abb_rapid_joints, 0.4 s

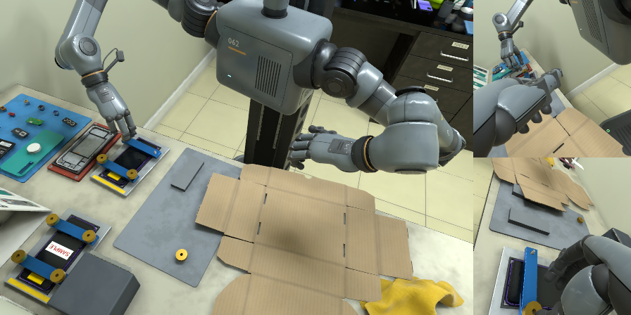R joints 91 106 -105 119 -46 47 115, 429 -223 906, -1 0 -100, 31 95 0, 35, tips 17 21 123, 26 73 125, 6 73 125, -13 40 63. L joints -12 67 45 134 137 -103 -30, 295 287 1004, -20 -11 -97, -12 99 -9, 0, tips 67 -95 79, 27 -81 105, 6 -85 111, -16 -79 106. Torso joints 546. Camera 755 350 1516, -55 -33 -77, -57 82 5
T_ROB_R: MoveAbsJ [90.5,105.8,-105.4,119.1,-45.7,47.1,115.0], vmax, fine, tool0;
T_ROB_R: g_MoveTo 35.4;
T_ROB_R: Set_thumb [16.8,21.1,123.0];
T_ROB_R: Set_index [25.9,72.7,124.5];
T_ROB_R: Set_middle [5.6,73.2,124.6];
T_ROB_R: Set_ring [-13.2,40.2,63.2];
T_ROB_L: MoveAbsJ [-12.1,67.4,45.3,133.8,136.5,-103.3,-30.0], vmax, fine, tool0;
T_ROB_L: g_MoveTo 0.0;
T_ROB_L: Set_thumb [67.2,-94.8,79.5];
T_ROB_L: Set_index [27.2,-81.1,104.8];
T_ROB_L: Set_middle [5.6,-84.7,111.2];
T_ROB_L: Set_ring [-15.8,-78.9,105.9];
Set_torso [545.7];

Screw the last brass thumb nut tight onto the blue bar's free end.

T_ROB_R: MoveAbsJ [93.8,80.6,-103.7,100.7,-35.5,68.0,85.8], vmax, fine, tool0;
T_ROB_R: g_MoveTo 42.0;
T_ROB_R: Set_thumb [17.0,17.2,124.0];
T_ROB_R: Set_index [26.5,75.6,124.5];
T_ROB_R: Set_middle [5.6,75.9,124.5];
T_ROB_R: Set_ring [-13.3,40.7,66.4];
T_ROB_L: MoveAbsJ [-12.2,67.3,45.4,133.8,136.5,-103.4,-30.0], vmax, fine, tool0;
T_ROB_L: Set_thumb [66.6,-95.1,79.3];
T_ROB_L: Set_index [27.7,-80.7,105.2];
T_ROB_L: Set_middle [5.6,-84.9,111.2];
T_ROB_L: Set_ring [-15.8,-79.0,105.2];
